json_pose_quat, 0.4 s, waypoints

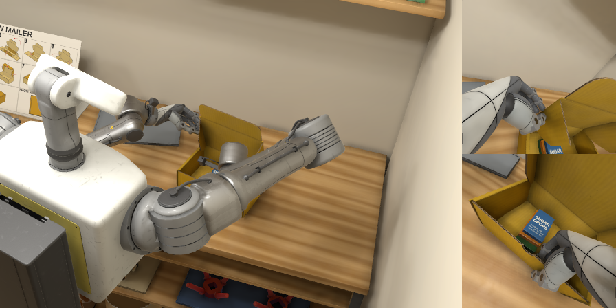R 555 -75 815, -35 2 -94, 92 17 -35, 2, tips 17 38 132, 23 56 131, 6 57 130, -11 59 129. L 665 88 954, 15 -85 -51, -98 -21 6, 7, tips 18 -44 131, 25 -65 134, 7 -69 135, -11 -74 131. Base. Camera -521 -645 2111, 66 34 -67, 50 -86 6
{"right": {"position": [0.555, -0.075, 0.815], "rotation": [0.142, -0.636, -0.750, 0.110], "gripper": 0.002, "thumb": [0.017, 0.038, 0.132], "index": [0.023, 0.056, 0.131], "middle": [0.006, 0.057, 0.130], "ring": [-0.011, 0.059, 0.129]}, "left": {"position": [0.665, 0.088, 0.954], "rotation": [0.331, 0.685, -0.537, 0.366], "gripper": 0.007, "thumb": [0.018, -0.044, 0.131], "index": [0.025, -0.065, 0.134], "middle": [0.007, -0.069, 0.135], "ring": [-0.011, -0.074, 0.131]}, "base": [0.000, 0.000, 0.000]}

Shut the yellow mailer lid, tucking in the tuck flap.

{"right": {"position": [0.552, -0.077, 0.802], "rotation": [0.155, -0.637, -0.746, 0.116], "gripper": 0.000, "thumb": [0.017, 0.048, 0.129], "index": [0.024, 0.060, 0.133], "middle": [0.006, 0.065, 0.134], "ring": [-0.011, 0.065, 0.132]}, "left": {"position": [0.672, 0.118, 0.953], "rotation": [0.332, 0.686, -0.536, 0.365], "gripper": 0.021, "thumb": [0.015, -0.033, 0.133], "index": [0.025, -0.070, 0.135], "middle": [0.007, -0.073, 0.135], "ring": [-0.011, -0.080, 0.131]}}
